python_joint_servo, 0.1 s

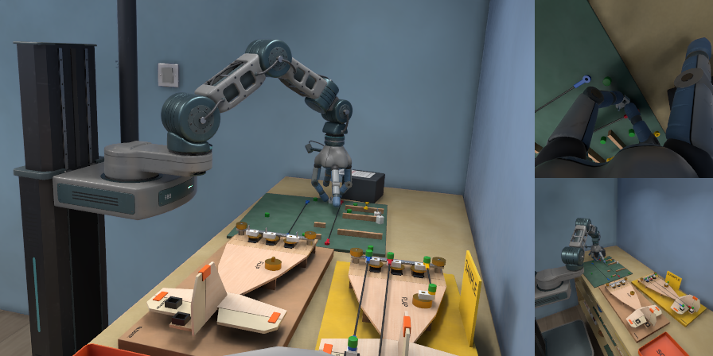R joints -2 -53 49 78 0 53 34, 495 395 826, 0 0 -100, 93 37 0, 11, tips 0 -15 158, 120 0 142, 0 15 158, -121 0 141. Torso joints 576. Base. Camera 848 -1126 1254, -34 91 -24, 93 35 4
arm.servo_j([-0.039, -0.928, 0.860, 1.357, 0.007, 0.926, 0.585])
arm.gripper.move(0.011)
arm.move_thumb(0.000, -0.015, 0.158)
arm.move_index(0.120, 0.000, 0.142)
arm.move_middle(0.000, 0.015, 0.158)
arm.move_ring(-0.121, 0.000, 0.141)
torso.move(0.576)
base.move(0.000, 0.000, 0.000)

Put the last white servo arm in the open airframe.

arm.servo_j([-0.025, -0.944, 0.842, 1.348, 0.007, 0.953, 0.582])
arm.gripper.move(0.000)
arm.move_thumb(0.000, -0.013, 0.157)
arm.move_index(0.120, 0.000, 0.141)
arm.move_middle(0.000, 0.012, 0.156)
base.move(0.000, 0.000, 0.001)
